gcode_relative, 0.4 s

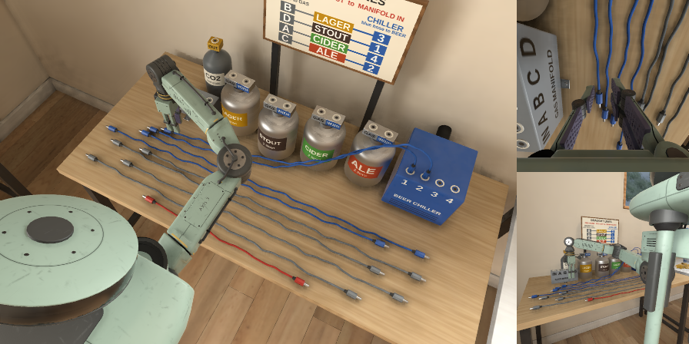R 732 278 867, 0 0 -100, -99 -10 0, 28. Base. Camera 94 -358 1950, 47 23 -85, 46 -89 1

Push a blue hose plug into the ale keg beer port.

M100 (base) -0.4 50.1 0.0
